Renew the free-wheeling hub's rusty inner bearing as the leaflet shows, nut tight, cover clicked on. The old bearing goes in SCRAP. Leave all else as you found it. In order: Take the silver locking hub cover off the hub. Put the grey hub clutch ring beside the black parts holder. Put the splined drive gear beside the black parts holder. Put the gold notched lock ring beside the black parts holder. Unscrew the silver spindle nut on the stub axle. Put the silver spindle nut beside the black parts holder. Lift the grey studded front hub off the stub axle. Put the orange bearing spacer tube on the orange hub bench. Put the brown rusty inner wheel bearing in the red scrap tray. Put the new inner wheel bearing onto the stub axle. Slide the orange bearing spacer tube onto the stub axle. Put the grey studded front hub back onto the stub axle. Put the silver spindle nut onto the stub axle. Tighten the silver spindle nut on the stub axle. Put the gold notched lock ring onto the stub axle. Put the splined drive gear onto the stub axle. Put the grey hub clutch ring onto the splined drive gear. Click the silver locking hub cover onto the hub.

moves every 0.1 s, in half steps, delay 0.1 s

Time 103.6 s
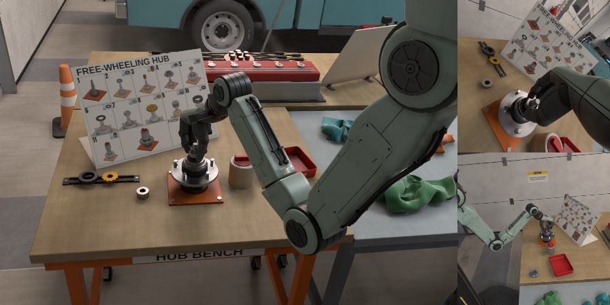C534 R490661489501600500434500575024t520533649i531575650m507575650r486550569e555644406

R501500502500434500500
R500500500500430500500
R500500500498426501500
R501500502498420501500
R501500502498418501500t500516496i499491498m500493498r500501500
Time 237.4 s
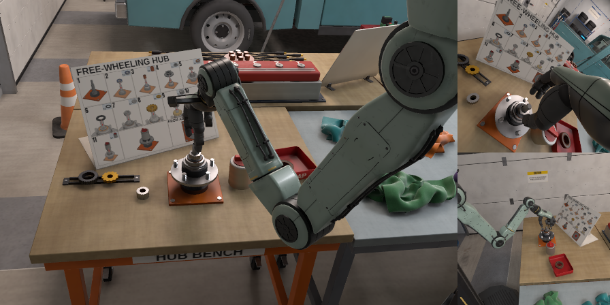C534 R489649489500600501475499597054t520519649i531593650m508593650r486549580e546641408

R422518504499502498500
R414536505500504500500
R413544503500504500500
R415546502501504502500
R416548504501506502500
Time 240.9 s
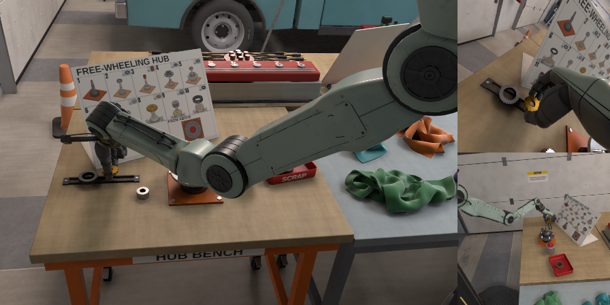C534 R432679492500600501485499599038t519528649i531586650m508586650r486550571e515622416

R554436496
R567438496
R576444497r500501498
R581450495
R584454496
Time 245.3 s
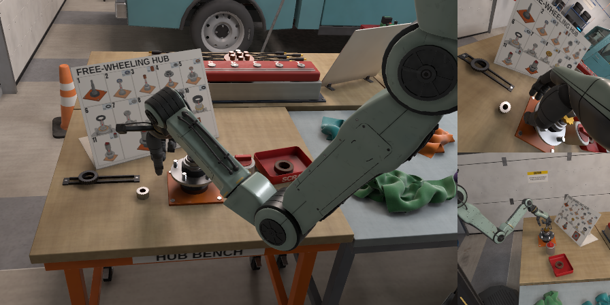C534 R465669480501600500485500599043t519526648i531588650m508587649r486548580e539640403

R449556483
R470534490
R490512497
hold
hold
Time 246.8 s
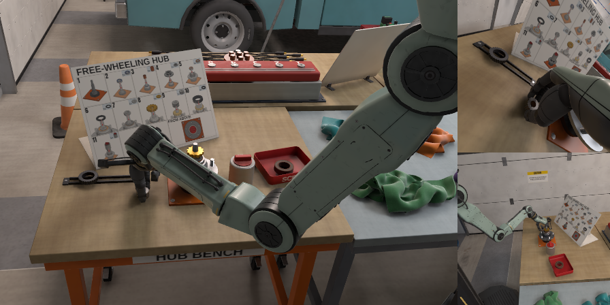C534 R456688477500600500486500599028t519530649i531577651m508577651r486548580e536640401

Rt501508498i499496498m500497498r500500498
R500500500t501513497i499494498m500497498r500500496
Rt501511498i499495499
R500494500r500500496
R500484500r500500497
R505460502r500500497
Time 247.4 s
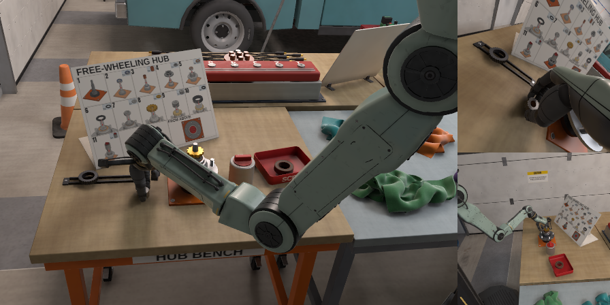C534 R456687477500600500485500599026t519532648i531577650m508578650r486549575e536640401

R510436505i499494498r500501497
R525420510t501510498m500495498r500501497
R542416514t501512497i499493498r500501497
R554418518r500501497
R560422522r500501497
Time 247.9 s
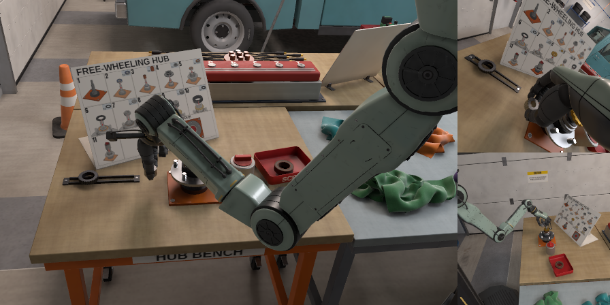C534 R464666480500600500485500599026t519532648i531576650m508578649r486550570e538640403

R567426524
R569430525r500501498
R575438527
R577448528
R564476523
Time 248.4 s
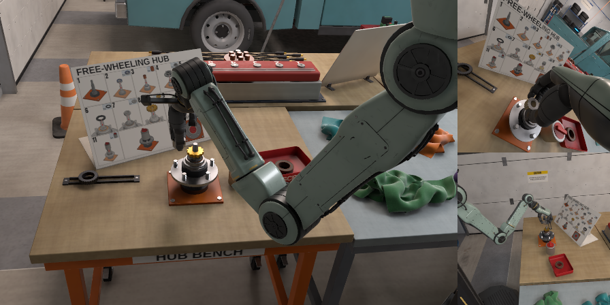C534 R484648487500600500485500599025t519532648i531576650m508578649r486551567e543640408

R547502516
R525508510
hold
R500500500
hold
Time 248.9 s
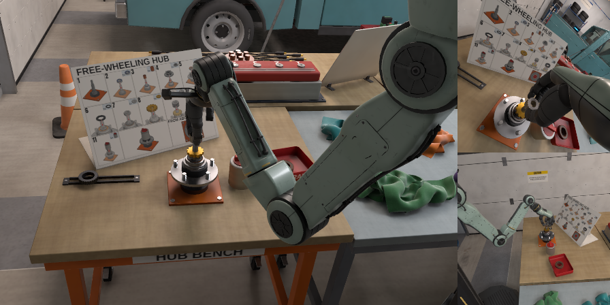C534 R490649489500600500485500599025t519532648i531576650m508578649r486551567e546641408

R500502500
R499510498
R499520498
R499528498
R501532497
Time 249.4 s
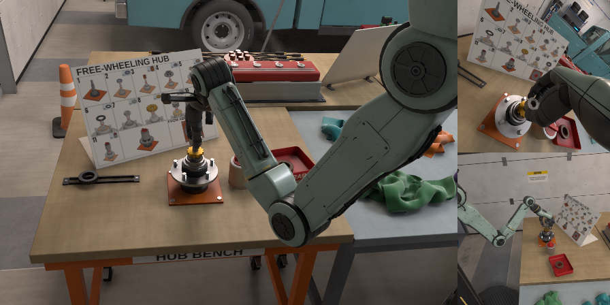C534 R490652489500600500485500599026t519532648i531576650m508577649r486551567e547642407

R502524499
R501512502
R501504502
hold
hold
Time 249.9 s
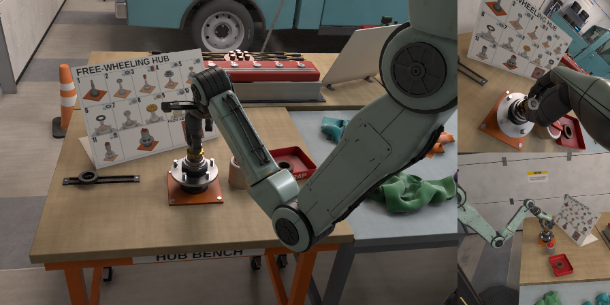C534 R490656489500600500485500599026t519532648i531576650m508577649r486551567e549643405

Rt501506499i499497499m500497499
Rt500501500i500500501m500500501
Rt500499500i500501500m500501500
hold
R500500500t500499499i500501499m500501499
Rt500499500i500501500m500502500
Rt500495500i500506500m500505500r500500501
R500498500t500498500i500505500m500503500r500498504
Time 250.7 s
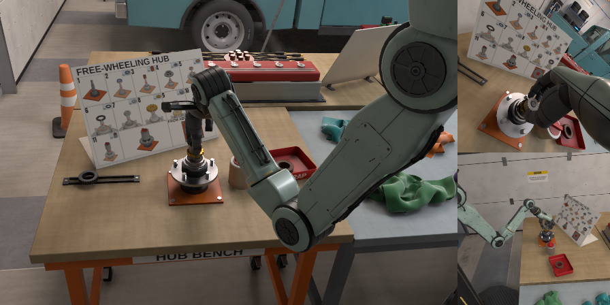C534 R490656489500600500486500599032t519529648i531579650m508581649r486551567e549643405

R500478500t500496500i500507500m500505500r500498506
R497454499501498502500t500494500i500507500m500507500r500499506
R476458498501496502500t500491501i500509500m500510501r500499507
R451476500500494500500t500489500i500510499m500511500r500499506
R425500501499488498500i500508500m500509500r500499505
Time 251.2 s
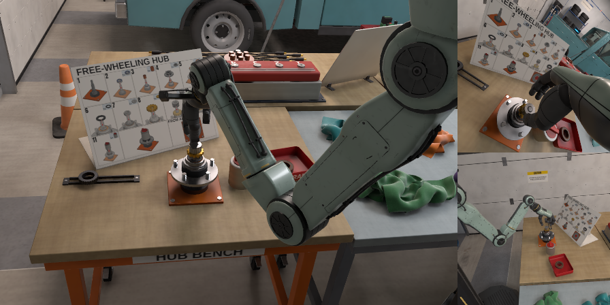C534 R485648489499600500483500599054t519519649i531592650m509592650r486549577e544640409

R411520502499484498500t500496500
R406532501500482500500
R408536501501482502500
R411538502501480502500
R411540502501478502500
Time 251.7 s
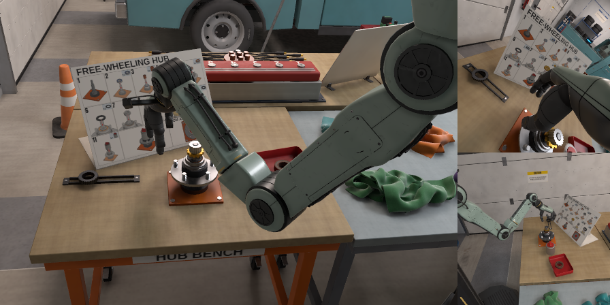C534 R460656489501600500466501594063t519515649i531597650m509598650r486548579e533635412

R411540502501478504500
R410542500501478504500
R412542499501478502500
R413542501501478504500
R415542502501482504500
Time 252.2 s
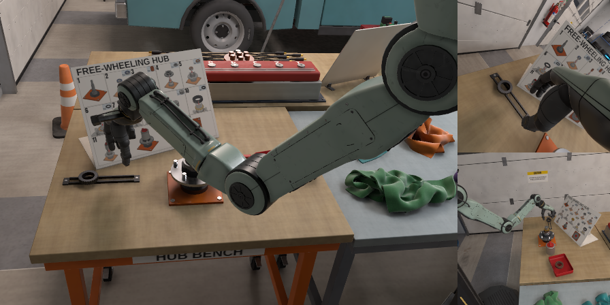C534 R435668489501600499447501585063t519515649i531597650m509598650r486548579e522627416

R419542501501484504500
R425538499501486504500
R436534501501490502500
R451526501501494502500
R475512501
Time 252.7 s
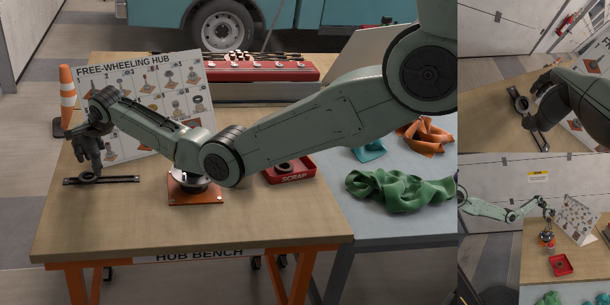C534 R416678489501600499438501578063t519515649i531597650m509598650r486548579e509615421

hold
hold
hold
R500532500
R500558500t501503500i499498500m500498500
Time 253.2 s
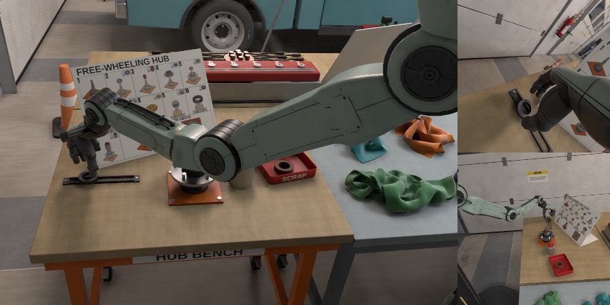C534 R415681490500600500438500578063t519515649i531597650m509598650r486548579e508614421

R500548500t501507500i499495500m500495500
R501524502503502501500i500495500
R503510501t500505500i500495500m500495500
R502506499t500504500i500495500m500495500
R500502500500498500500t500504500i500494500m500495500
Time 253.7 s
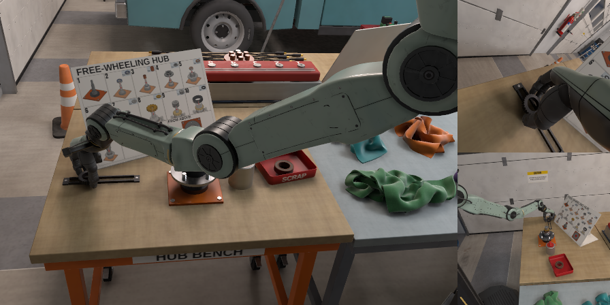C534 R415688490500600500439500579050t520522649i531590650m508591650r486548579e508613422

Rt500499500i500498500m500495500
Rt500504499i500498499m500499499
Rt500509498i500497499m500498499r500500497
Rt501515498i499495499m499497499r500500496
Rt501513498i499494499m499495499
Ri499493499m500494499r500500497
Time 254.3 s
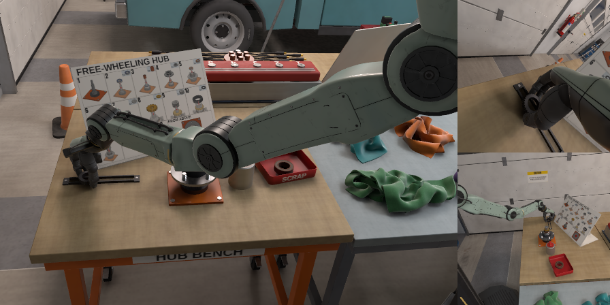C534 R415688490500600500438500578047t520524648i531589650m508590650r486548576e508613422

R498494501r500500497
R500486500r500500497
R504462500r500501497
R513442499r500501497
R528434500
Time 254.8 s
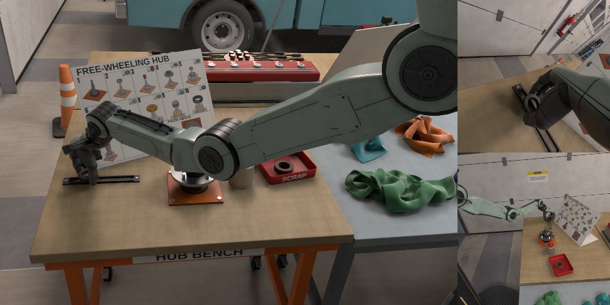C534 R416683490500600501438499578046t520524648i531588650m509589650r486549572e510616420

R542440499r500501497
R553444499
R566448498
R577450499r500502498
R585454500
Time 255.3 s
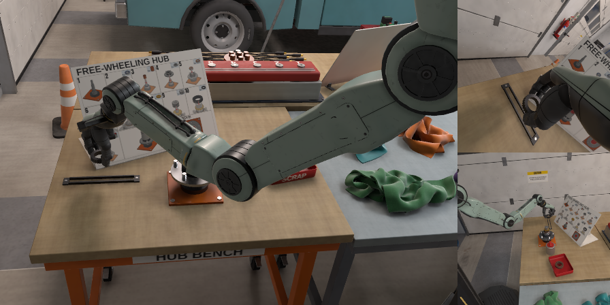C534 R430667489499600501438499578046t520524648i531588650m509589650r486550569e522627417

R590458500
R590462500
R590464500
R592468499
R594472499
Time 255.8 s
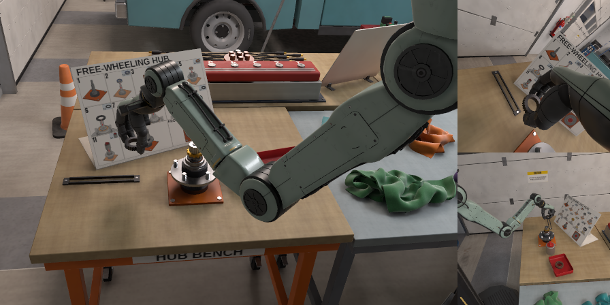C534 R455656489499600501438498578046t520524648i531588650m509589650r486552567e536635414

R595476498
R595478498
R596482500
R590490500
R575504499
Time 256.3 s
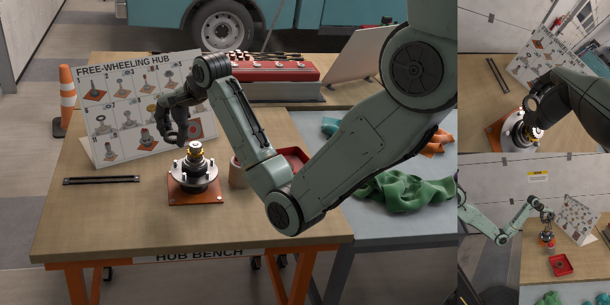C534 R479650489499600501438499578046t520524648i531588650m509589650r486552567e546640411

R553510499
R526506501
hold
hold
hold
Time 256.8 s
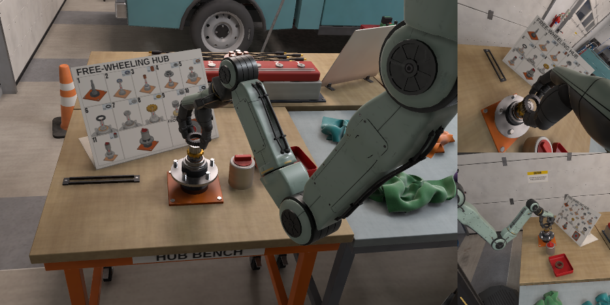C534 R490651489500600500438499578046t520524648i531588650m509589650r486552567e552642409

R499510498t501515498i499492499m499492498r500500501
R501518497t502523495i499488498m499488497
R501516497t502525494i499487497
R500510500t502526494i499486497m500487496
R500506500
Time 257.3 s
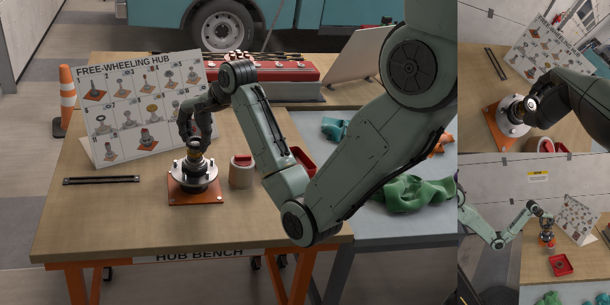C534 R490654489500600500438500578045t520524648i531588650m508589650r486552568e553643407

Rr500500499
hold
hold
R500512500
R500522500
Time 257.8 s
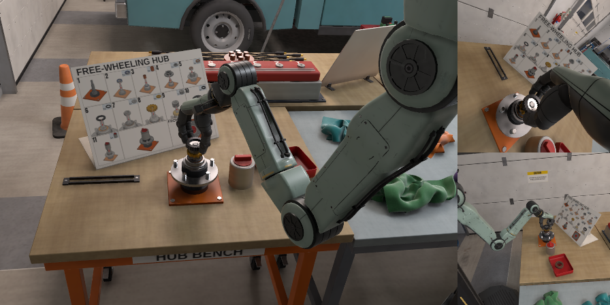C534 R490655489500600500438500578045t520524649i531587650m508589649r486552567e554643407

R500520500
R500510500
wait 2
Rt501520496i499490498m499490497
R500500500t500507499i500497499m500497499
Rt500499500i500501500m500501500
hold
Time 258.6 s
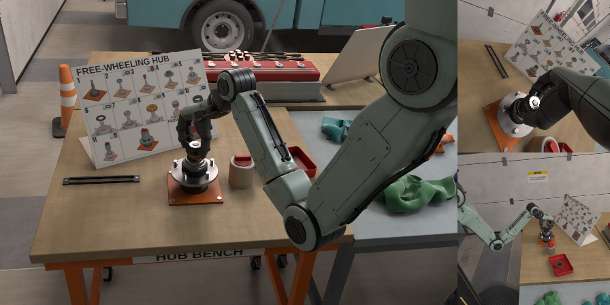C534 R490658489500600500438500578047t520523649i531588650m508589649r486552567e554644406

Rt500499500i500501500m500501500
Ri500501500
Rt500498500i500503500m500503500
Rt500493500i500507500m500507500r500498504
Ri500506500r500497507
Rt500496500m500503500r500497509
Rt500501500i499500500m500499500r500498507
R500478500t500498500i499503500m500502500r500499505
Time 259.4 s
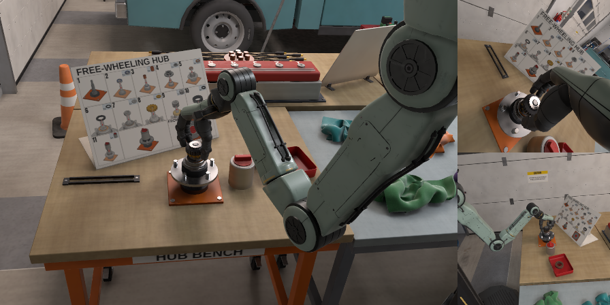C534 R490658489500600500438500578062t520515649i531596650m508597650r486549575e554644406

R500446500t500494500i500506500m500506500r500500503
R513438506498504501500t500490500i500510500m500510500r500500502
R534458511498512501500i500508500m500508500
R553484514500522500500t500495500r500500501
R564506516499528498500
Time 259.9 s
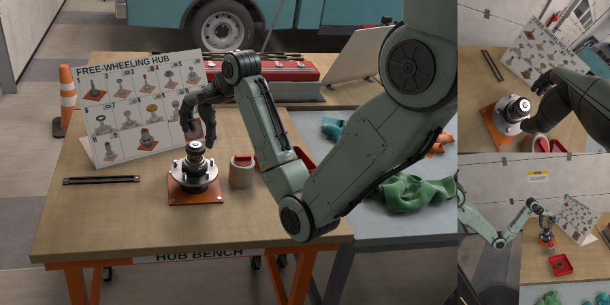C534 R495647490499600500443499582079t519507649i531605650m508606650r486548579e553642410

R566520516499530498500
R562526517500532500500
R562532517500532500500
R562534517499532498500
R561534515499528498500
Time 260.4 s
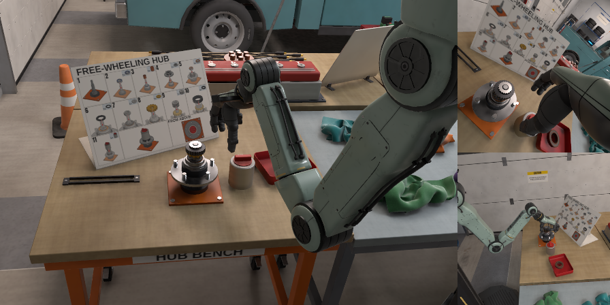C534 R511653495499600500467500595081t519506649i531606650m508606650r486548580e559644405

R557534515502522499500
R540526510502516499500
R517510504
hold
hold
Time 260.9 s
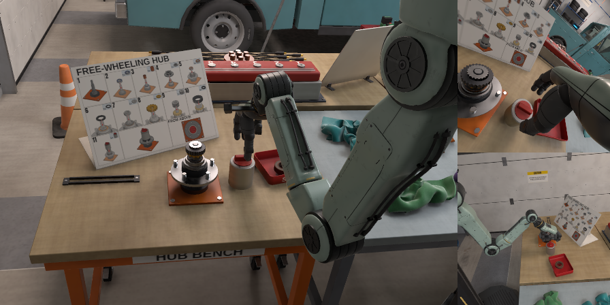C534 R524660498499600500485500599081t519506649i531606650m508606650r486548580e563646401

hold
R500500500
R500506500
R500532500
R500558500
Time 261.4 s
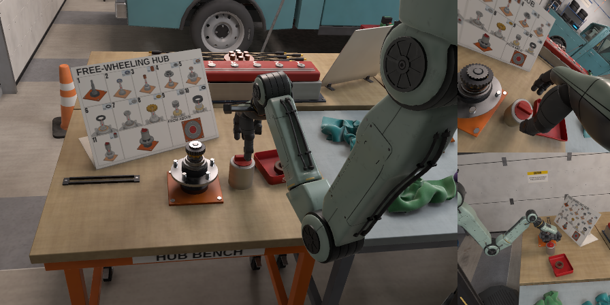C534 R524661498499600500485500599081t519506649i531606650m508606650r486548580e563646400

R500568500
R501564497t500503500i500497500m500498500
R499546498t500505500i500494500m500495500
R500526500t500505500
R500510500502502499500t500505500i500495500m500495500
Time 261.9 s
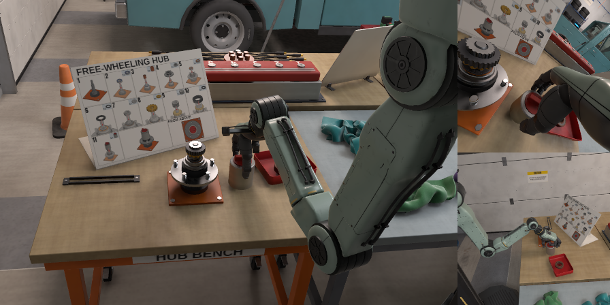C534 R524677498499600500485500599075t520509649i531602650m508603650r486548580e566648394

R500504500500504500500t500504500i500495500m500495500
R500500500t500504500i500495500m500495500
Rt500499500i501500500m500495500
R500500500500498500500t500504500i500499500m500499500
R500500500500496500500t500510500i500496500m500497500r500501497
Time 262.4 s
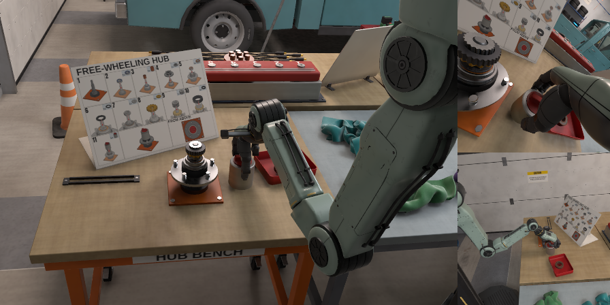C534 R524677498499600500487500599068t519511649i531599650m508598650r486548580e566648394

Rt501517499i499492500m500495499r500500496
Rm500494499
Rt501517498i499491499m500492498r500500497
Rr500500497
R500498500r500500497
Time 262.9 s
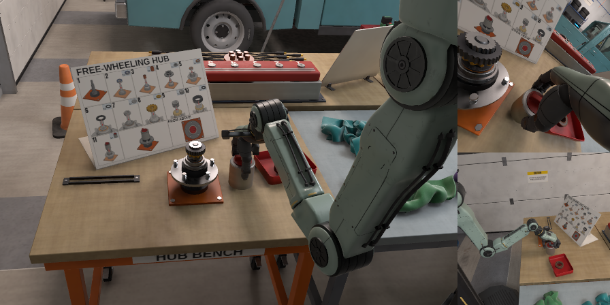C534 R524677498499600500485500599065t520513649i531597650m508598650r486549575e566648394

R500494500r500501497
R500482500r500501497
R498456501
R496430500r500501497
R488410496
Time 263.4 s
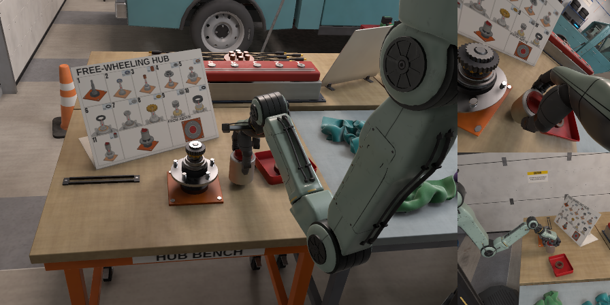C534 R523669498499600500485500599065t520513649i531597650m508598649r486550570e564647397

R480400493499500498500
R467402491t500516499m500493499r500501498
R453408488
R439418485
R429430482
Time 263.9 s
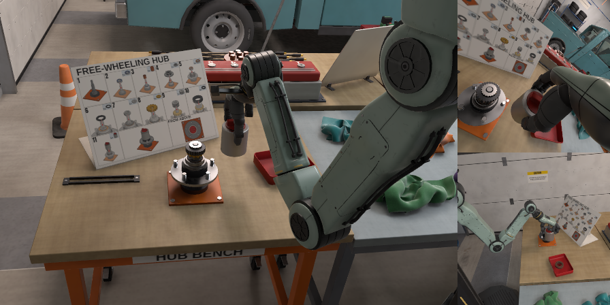C534 R515645496500600500485500599065t519513649i531597650m508598650r486551567e557644407

R417444478
R412458476
R421478479
R438494483
R467500491
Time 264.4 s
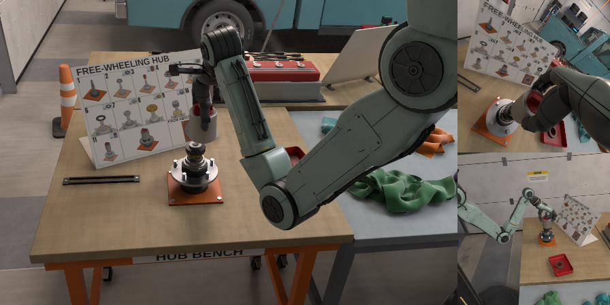C534 R491635489501600500485500599065t519513649i531597650m508598650r486551567e541637414

hold
hold
hold
R500522500
R500546500
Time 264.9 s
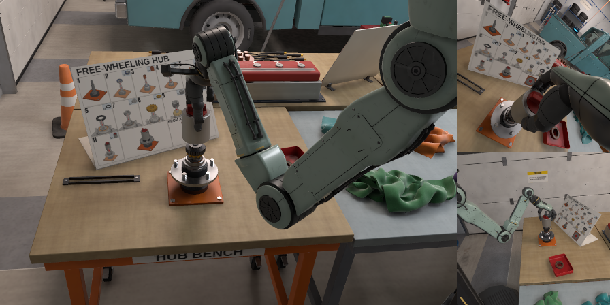C534 R490637489500600500485500599065t519513649i531597650m508598650r486551567e541638413

R502562499
R502566499t502516499
R502564499
R500554500
R500534500
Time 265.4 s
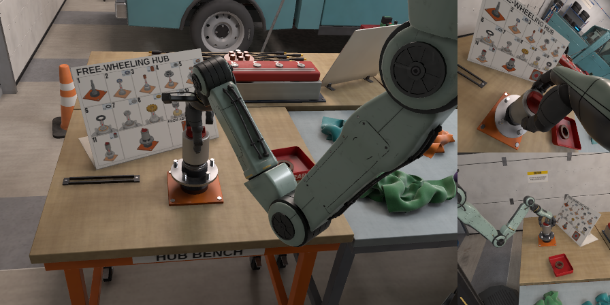C534 R490654489500600499485501599065t519513649i531597650m508598650r486551567e548642406

R499516498
R500504500
hold
hold
R500504500t501522497i499490499m499491498r500500501
R500508500t502536493i498483498m499484497
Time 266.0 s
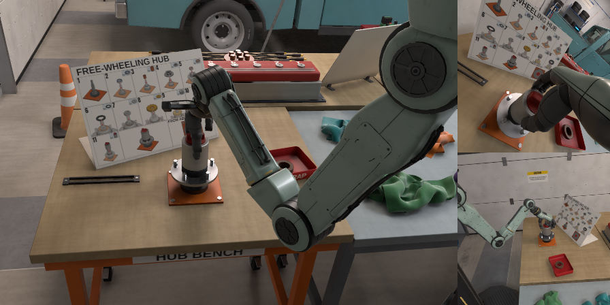C534 R490656489500600500485500599065t520513649i531597650m508597649r486551567e549643405

R502514499t504548487i498477496m499478494
R500520500500500500500i498476496
R501526502t504548487i498474496m500476494
R501532502i498475496r500500499
R501534502
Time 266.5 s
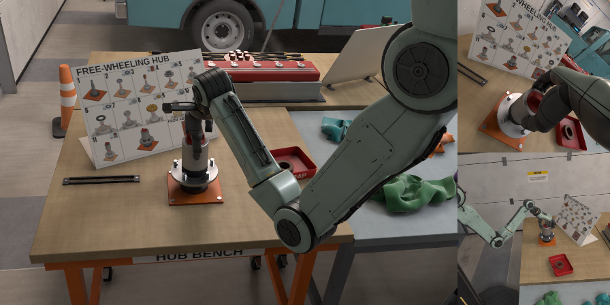C534 R490657489499600501485499599063t520514648i531596650m508597649r486551568e549643404

R501536502
hold
hold
R502524499
R502514499
R500506500
